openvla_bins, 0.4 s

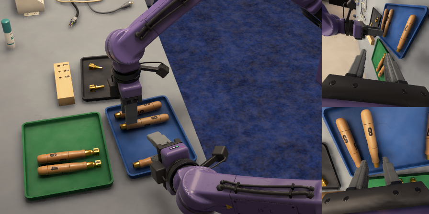R -80 17 1356, 1 74 67, 29 64 -71, 34. L -9 87 1139, -38 -32 87, 14 91 40, 42. Camera 976, -1 -74 -67

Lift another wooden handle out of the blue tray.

128 145 145 128 128 128 92 120 119 146 128 128 128 113
